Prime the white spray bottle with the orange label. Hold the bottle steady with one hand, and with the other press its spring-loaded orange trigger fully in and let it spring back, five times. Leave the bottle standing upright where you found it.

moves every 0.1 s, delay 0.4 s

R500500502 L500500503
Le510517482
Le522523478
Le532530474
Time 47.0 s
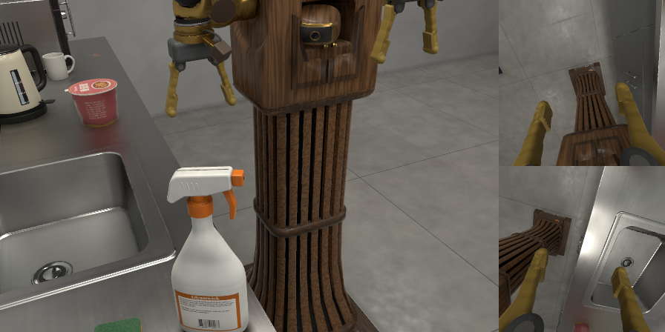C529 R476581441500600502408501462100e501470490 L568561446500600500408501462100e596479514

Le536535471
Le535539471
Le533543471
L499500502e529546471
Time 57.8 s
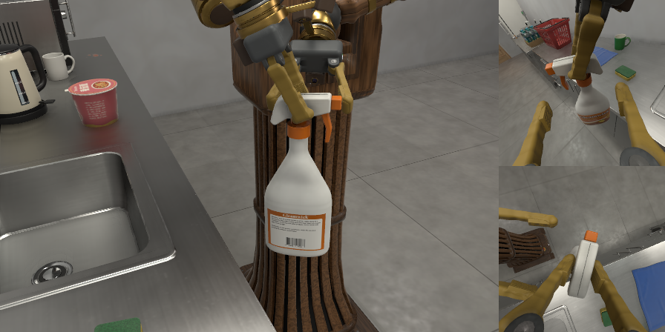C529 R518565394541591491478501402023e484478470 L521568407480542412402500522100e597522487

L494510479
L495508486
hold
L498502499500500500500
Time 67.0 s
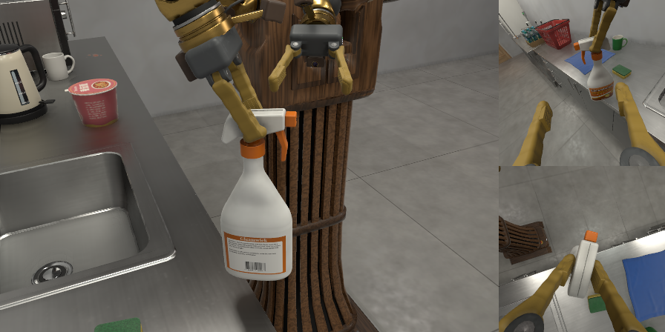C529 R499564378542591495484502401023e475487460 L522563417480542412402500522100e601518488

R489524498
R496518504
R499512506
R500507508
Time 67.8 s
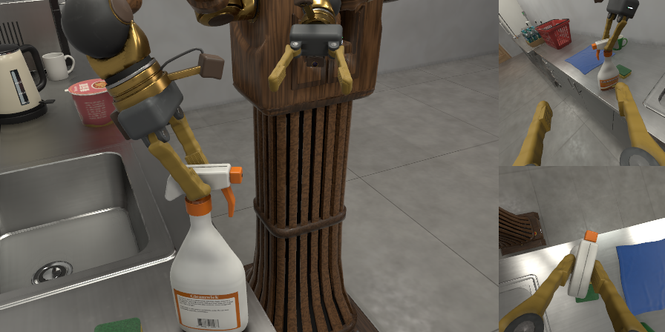C529 R484576366542591495489500401023e467508447 L522563417480542412402500522100e601518488

hold
R501498506
R501499506
hold
hold
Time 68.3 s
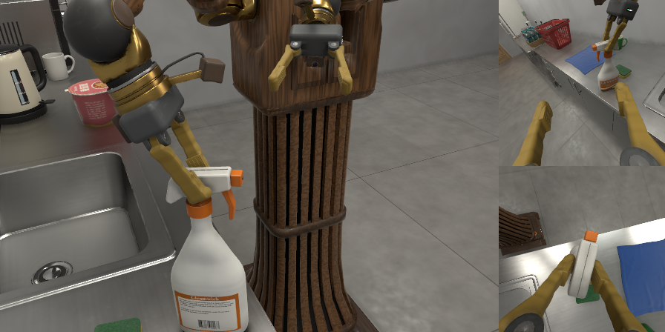C529 R484577366542591495489500401023e467508447 L522563417480542412402500522100e601518488

hold
R500500506500500500537
hold
hold
R500500506
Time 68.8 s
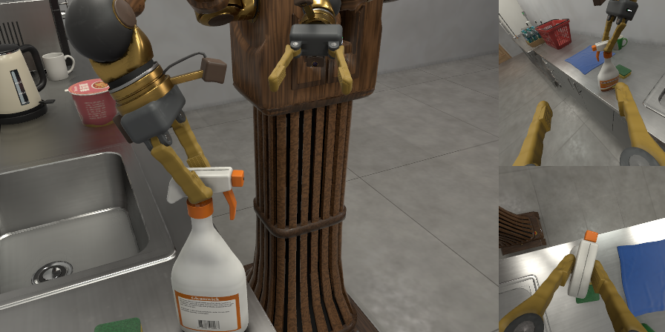C529 R484577366542591495489500401023e467508446 L522563417480542412402500522100e601518488

hold
hold
R498496506500500500540
R494487507
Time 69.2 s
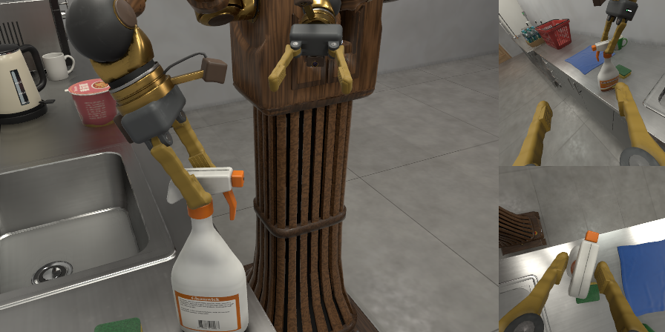C529 R484577366542591496489500401054e467508446 L522563417480542412402500522100e601518488

R488475509
R482461513
R478452518
R477449523
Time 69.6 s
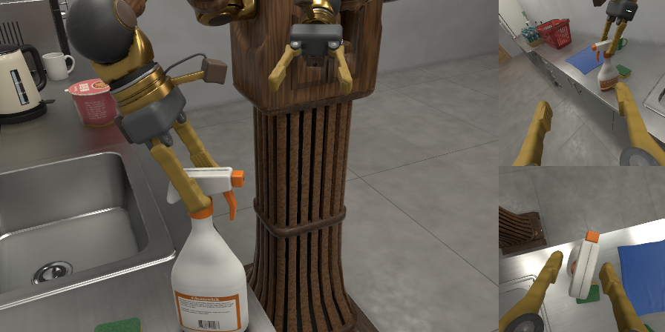C529 R484577366542591496489500401061e467508446 L522563417480542412402500522100e601518488

R478453526
R482461524
R487472520
R493484514
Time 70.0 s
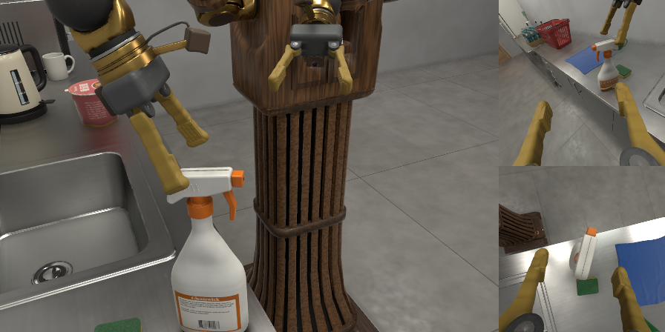C529 R479567368542591496489500401100e464503449 L522563417480542412402500522100e601518488

hold
hold
hold
hold
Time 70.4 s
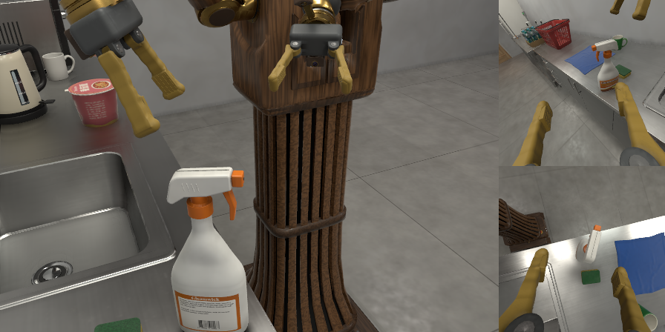C529 R473553374542591496489500401100e460495456 L522563417480542412402500522100e601518488

hold
R500499504
hold
hold
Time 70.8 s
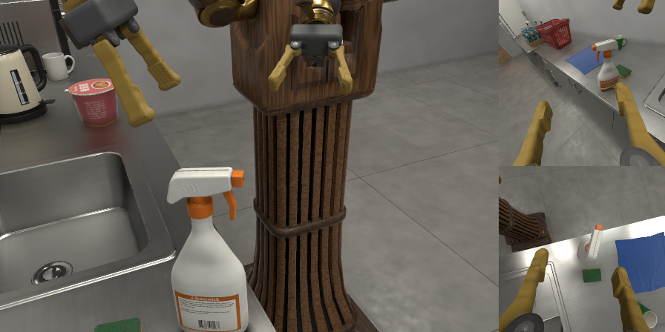C529 R472552375542591496489500401100e460494457 L522563417480542412402500522100e601518488

hold
hold
hold
hold
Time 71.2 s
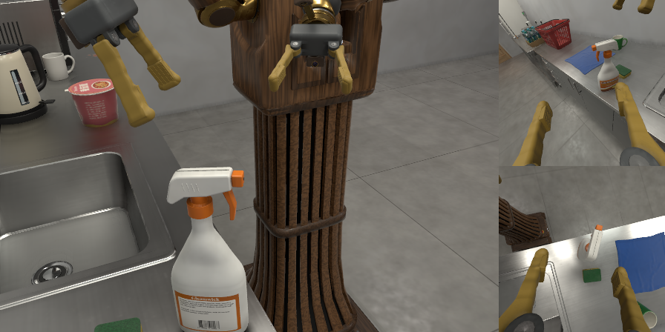C529 R472551375542591496489501401100e460494456 L522563417480542412402500522100e601518488

hold
hold
hold
hold
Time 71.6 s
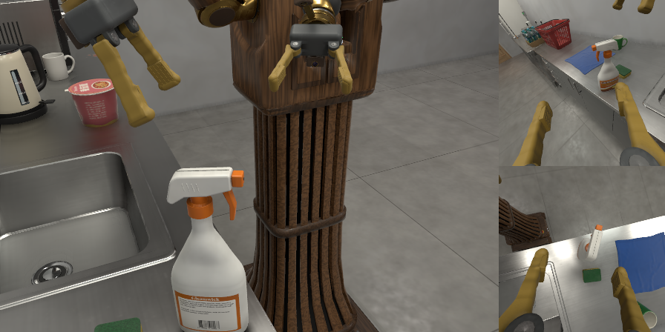C529 R472551375542591496489501401100e460494456 L522563417480542412402500522100e601518488

done
